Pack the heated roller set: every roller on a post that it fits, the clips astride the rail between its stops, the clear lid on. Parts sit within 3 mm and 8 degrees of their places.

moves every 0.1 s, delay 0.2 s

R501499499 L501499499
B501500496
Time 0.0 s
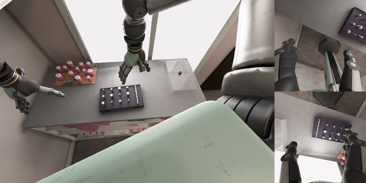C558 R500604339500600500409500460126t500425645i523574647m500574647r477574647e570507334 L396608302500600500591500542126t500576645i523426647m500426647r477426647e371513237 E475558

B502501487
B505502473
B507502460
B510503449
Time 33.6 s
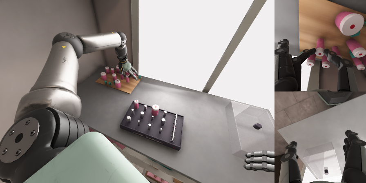C544 R615609261500600499424500565126t500425645i523574647m500574647r477574647e628516192 L481625425508598520403503526018t500518644i523414642m500482646r477413641e436539350 E540544

L546488470i500502501r500503502
L544489468i500502501r500505502e520491503
L542488467e520490502
L539488465i500502501r500502501e520492502
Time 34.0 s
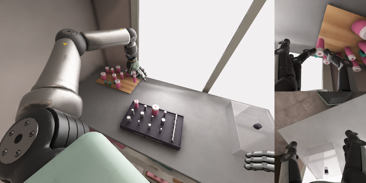C544 R615609261500600499424500565126t500425645i523574647m500574647r477574647e628516192 L501619413508598520403502526018t500518644i523416643m500482646r477416643e442535351 E540544

L537488463i500502501r500502501e519491501
L534487459e517483498
L528487455499500500500e515483497
L522487452e512483496
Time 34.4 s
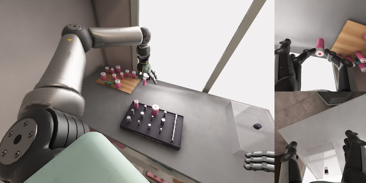C544 R615609261500600499424500565126t500425645i523574647m500574647r477574647e628516192 L516615400507598520403502526018t500518644i523418643m500482646r477420644e448532351 E540544

L517487450e510482495
L510487449e506479493
L506488447e505479492
L500488446e502483493
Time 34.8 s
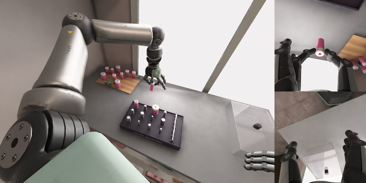C543 R614609261500600499424500565126t500425645i523574647m500574647r477574647e628516192 L526609381507598520403502526018t500518644i523418644m500482646r477422645e452524349 E540544

L497488446e501480491
L493489448e502480490
L491491447e502485492
L489497448e504491495
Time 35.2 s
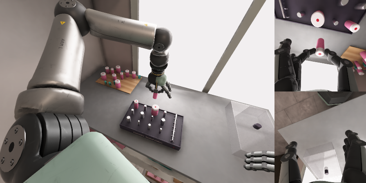C543 R615609261500600499424500565126t500425645i523574647m500574647r477574647e628516192 L527604355507598521403502526018t500518644i523418644m500482646r477422645e452512345 E540544

L489504452e508495497
L492513466499500501500
L496517481
L498512493
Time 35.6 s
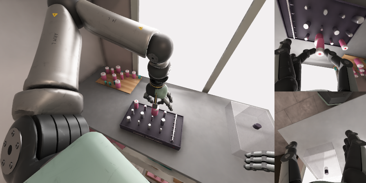C543 R615609261500600499424500565126t500425645i523574647m500574647r477574647e628516192 L524603336507598521403502526018t500518644i523418644m500482646r477422645e453509343 E540544

hold
hold
L499499499
hold
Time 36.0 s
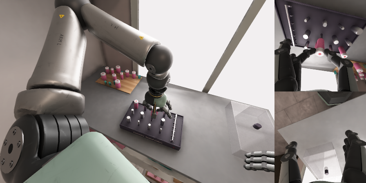C543 R615609261500600499424500565126t500425645i523574647m500574647r477574647e628516192 L522608331506598520403501526018t500518644i523418644m500482646r477422645e456511344 E540544

L499502500500500499500
L498504500501500498500
L497506500
L498508499
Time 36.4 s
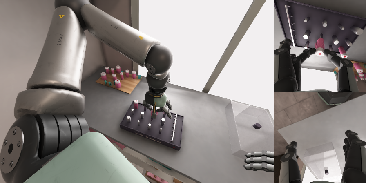C543 R615609261500600500424500565126t500425645i523574647m500574647r477574647e628516192 L522609331507598520403502525018t500518644i523418644m500482646r477422645e455512345 E540544

L499511499
L500515499
L500518499
L499518499
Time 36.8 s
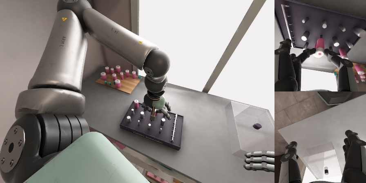C543 R615609261500600500424500565126t500425645i523574647m500574647r477574647e628516192 L522614331508597521403503526018t500518644i523418644m500482646r477422645e457515346 E540544

L499514499e505506503
L499510499t500485494i500501500m500523490
L500505499t500495498m500508497
L500502499t500501500i500499500m500500501
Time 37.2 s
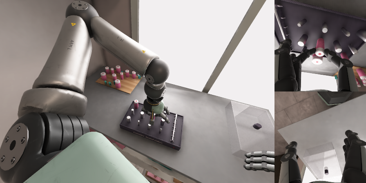C543 R615609261500600499424500565126t500425645i523574647m500574647r477574647e628516192 L522620331508598521403502526018t500518644i523418644m500482646r477422645e459517347 E540544

L499501500i500499500m500499500
L499500500t500501500
Lm500499499
Lt500503500m500498500
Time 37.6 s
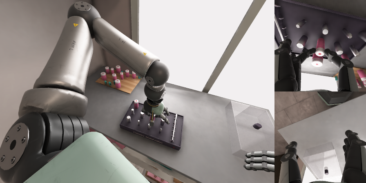C543 R615609261500600500424500565126t500425645i523574647m500574647r477574647e628516192 L522622331508597521403503526021t500520644i523418644m500481647r477422645e460518348 E540544

Lt500504500m500496500
Lt500505500
Lt500503500i500493496r500492496
L499500500t500502500i500489493r500486492
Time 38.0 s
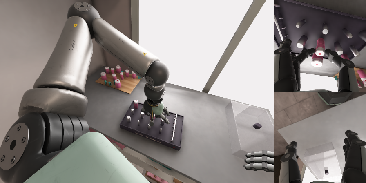C543 R615609261500600499424500565126t500425645i523574647m500574647r477574647e628516192 L522622331508597521403503526027t500523644i523418644m500478646r477422645e460518348 E540544

Li500488493r500486492
Lt500501500i500489492r500487491
Li500490492r500488491
Li500491493r500490492
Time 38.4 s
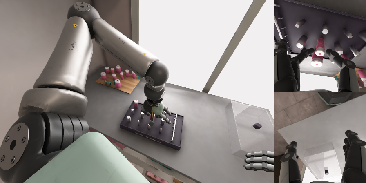C543 R615609261500600499424500565126t500425645i523574647m500574647r477574647e628516192 L522622331508597521403503526031t500525644i523408638m500476646r477409638e460518348 E540544

L499495499
L499487500i500496497
L498483511
L495484529498501499500r500499499
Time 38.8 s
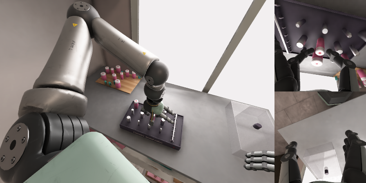C543 R615609261500600499424500565126t500425645i523574647m500574647r477574647e628516192 L522621331508597521403503526032t500526645i523398630m500476646r477399630e459518348 E540544

L492489544497502499500t500502500m500498500
L490496553498502500500e469511501
L489501555499502500500e478509500
L488502554499502501500
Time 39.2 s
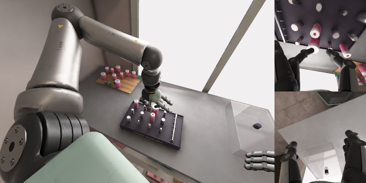C543 R615609261500600500424500565126t500425645i523574647m500574647r477574647e628516192 L520615345509598517404504527033t500526645i523398629m500475646r477398629e448519347 E540544

L486502553500502501500
L485502551501502501500
L483502551501502502500
L481501551501503502500
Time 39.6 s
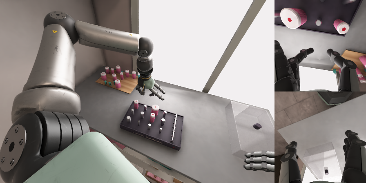C543 R615609261500600499424500565126t500425645i523574647m500574647r477574647e628516192 L514617369509598515405504530035t500527645i523398630m500474646r477398629e439524347 E540544

L479501550502503502500
L476502549502502502500
L473502547501502502500
L472501545501503502500
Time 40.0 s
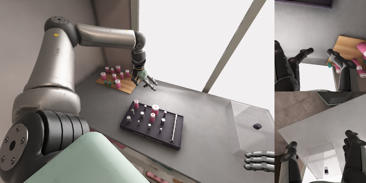C543 R615609261500600499424500565126t500425645i523574647m500574647r477574647e628516192 L506618391506599516406501534035t500527645i523398630m500474646r477398629e438527348 E540544

L469501544e502513504
L467501542502502501500
L465502541502502500500
L464502541502503499500e505511504
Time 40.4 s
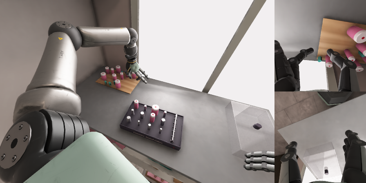C544 R615609261500600499424500565126t500425645i523574647m500574647r477574647e628516192 L491619413505599516407499537035t500527645i523398630m500474646r477398629e438532349 E540544

L463502540501503498500e508514505
L462502538501502498500e513516506
L466501533501501498500
L475501524501501498500
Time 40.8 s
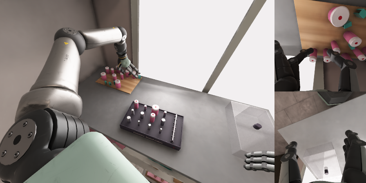C544 R615609261500600500424500565126t500425645i523574647m500574647r477574647e628516192 L477620429508598517409501541035t500527645i523398630m500474646r477398629e439536351 E540544

L484499515
hold
hold
L500498498
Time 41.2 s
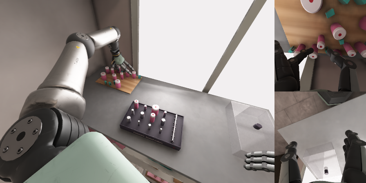C544 R615609261500600499424500565126t500425645i523574647m500574647r477574647e628516191 L468621439511598517409503542035t500527645i523398630m500474646r477398629e447540352 E540544

hold
hold
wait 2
L501498497
L501497497
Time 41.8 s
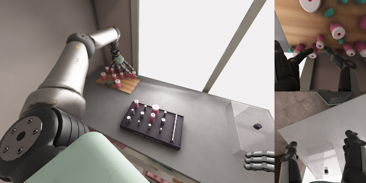C544 R615609261500600499424500565126t500425645i523574647m500574647r477574647e628516192 L468621439510598517409502542035t500527645i523398630m500474646r477398629e447540353 E540544

hold
hold
L500499498
L500500498
L500505497
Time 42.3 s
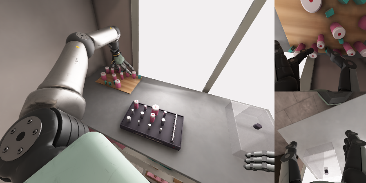C544 R615609261500600499424500565126t500425645i523574647m500574647r477574647e628516192 L468620439510598517409502542035t500527645i523398630m500474646r477398629e446540353 E540544

L500510497
L500513498
L500514498t500499500m500501500e504513502
L500510498t500496500m500505500
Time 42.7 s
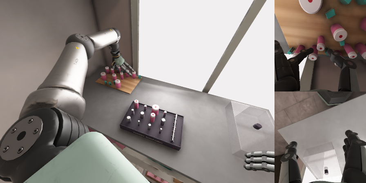C544 R615609261500600499424500565126t500425645i523574647m500574647r477574647e628516192 L468624438510598517409502542035t500527645i523398630m500474646r477398629e446542353 E540544

L499506498
Lt500496500
L500500498t500496500m500505500
Lt500496500
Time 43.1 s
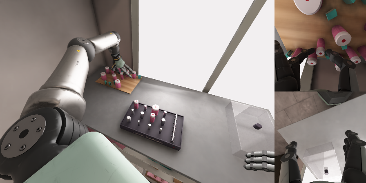C544 R615609261500600499424500565126t500425645i523574647m500574647r477574647e628516192 L468628438510598517409502542029t500525645i523398630m500478646r477398629e446544353 E540544

Lt500496500m500504500
Lt500496500m500505500
L500498498t500497499m500506498
Lt500490496i500502502m500518493r500503503
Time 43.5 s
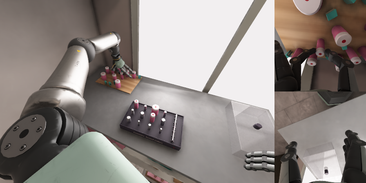C544 R615609261500600499424500565126t500425645i523574647m500574647r477574647e628516192 L468628438510598517409502542022t500521645i523398630m500481647r477398629e446545353 E540544

Lt500482493i500506505m500528486r500505505
Lt500480492i500508507m500530485r500506505
Lt500480492i500507506m500530485r500506505
Li500506505r500506505
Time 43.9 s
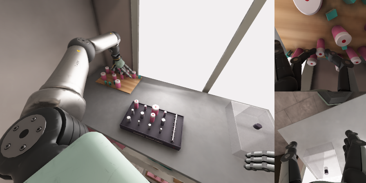C544 R615609261500600499424500565126t500425645i523574647m500574647r477574647e628516192 L468628438510598517409502542018t500520644i523402633m500484646r477401633e446544353 E540544

Li500506504r500507505
hold
L500497498i500503502r500506504
L502490497i500505503r500506504
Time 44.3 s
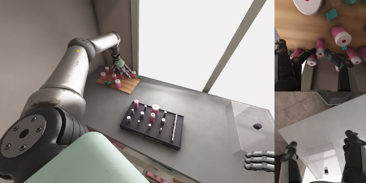C544 R615609261500600499424500565126t500425645i523574647m500574647r477574647e628516192 L468628438510598517409502542018t500520644i523410639m500484646r477409639e446544353 E540544

L506484494
L520482485
L534484475i500503502
L541486469
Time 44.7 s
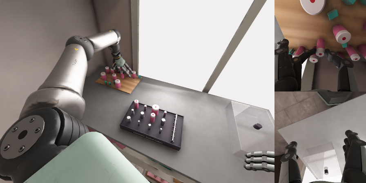C544 R615609261500600499424500565126t500425645i523574647m500574647r477574647e628516191 L470624437510598518409502542018t500520644i523414641m500484646r477414642e445543353 E540544

L543488467
L544489466
L542490466e503493499
L541489464i500499499r500499499e506492500
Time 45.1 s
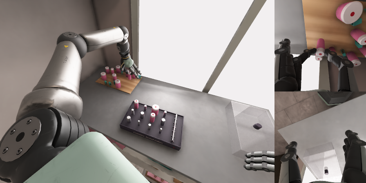C544 R615609261500600499424500565126t500425645i523574647m500574647r477574647e628516192 L490618422510598518409502542018t500520644i523416643m500484646r477415642e439539351 E540544

L540489463e509491500
L538489461e512488500
L535489460i500502501r500502501e511486499
L532489458e511483498
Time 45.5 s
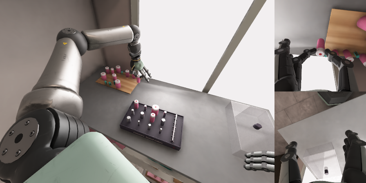C544 R615609261500600499424500565126t500425645i523574647m500574647r477574647e628516192 L508614407510598518409502542018t500520644i523415642m500484646r477415642e442534351 E540544

L530489456e512485498
L527489454i500502501r500503501e511487498
L525489451e512483497
L521489450e511482496
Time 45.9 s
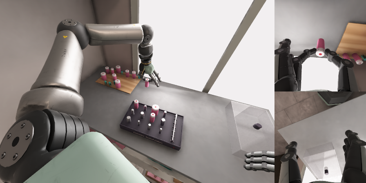C543 R615609261500600499424500565126t500425645i523574647m500574647r477574647e628516192 L521610389510598518409501542018t500520644i523417643m500484646r477417643e446528350 E540544

L517489449i500502500r500503501e512481495
L514489448e511481494
L511489447e511483494
L508490446t500480491i500503501r500502501e511481493
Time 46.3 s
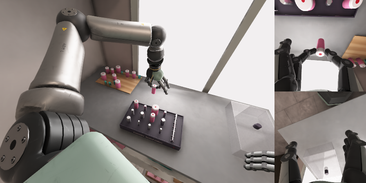C543 R615609261500600499424500565126t500425645i523574647m500574647r477574647e628516192 L529606367510598519409501542018t500520644i523420644m500484646r477420644e450519348 E540544

L506489446e513477490
L503490447e513480491
L501491447e514485493
L500492446e516486493
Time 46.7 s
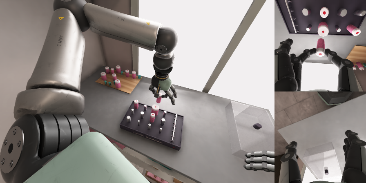C543 R615609261500600499424500565126t500425645i523574647m500574647r477574647e628516192 L532602347510598519409501542018t500519644i523422645m500484646r477422645e454512345 E540544

L499495447e519487492
L498503448e524490493
L498513454e528496496
L498520468e526503499
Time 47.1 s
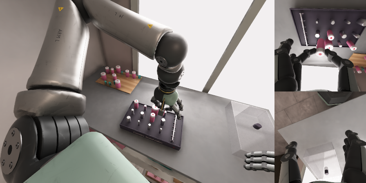C543 R615609261500600499424500565126t500425645i523574647m500574647r477574647e628516192 L532599324510598519409501542018t500519644i523423645m500484646r477422645e461505341 E540544

L498521485e518508503
L499513495
hold
hold
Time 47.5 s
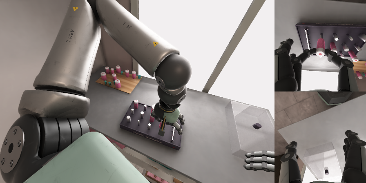C543 R615609261500600499424500565126t500425645i523574647m500574647r477574647e628516192 L531608313510598519409501542018t500519644i523423645m500484646r477422645e473506340 E540544

hold
hold
L499500500
L499502500
L499504500500500499500
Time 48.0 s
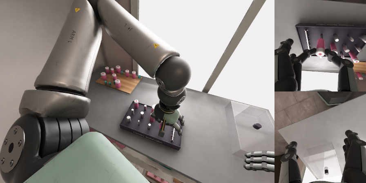C543 R615609261500600500424500565126t500425645i523574647m500574647r477574647e628516192 L531608313510598519409501542018t500519644i523423645m500484646r477422645e473506340 E540544

L499506500
L499507500500500499500
L499510500
L499513499
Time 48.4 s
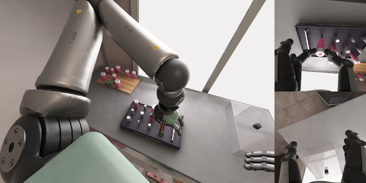C543 R615609261500600500424500565126t500425645i523574647m500574647r477574647e628516192 L531610313511598518409502542018t500519644i523423645m500484646r477422645e473508341 E540544

L499516499
L499518499
L499517499
L499512499
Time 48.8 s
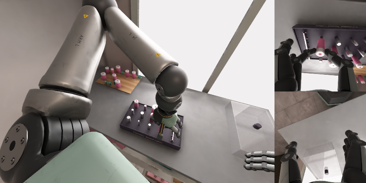C543 R615609261500600500424500565126t500425645i523574647m500574647r477574647e628516192 L531617313511598518409502542018t500519644i523423645m500483646r477422645e477513343 E540544

L500508499t500490497m500516494
L500504499t500499500m500501500
Lt500501500m500499500
hold
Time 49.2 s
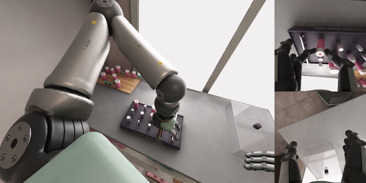C543 R615609261500600499424500565126t500425645i523574647m500574647r477574647e628516192 L531622313511598519409502542019t500520644i523423645m500483646r477422645e479516344 E540544

Lt500500499m500500499
Lt500501500i500498499m500499500r500498499
L499500500t500504500m500495500
hold
Lt500504500m500497500
Lt500502500i500491496m500498500r500491495
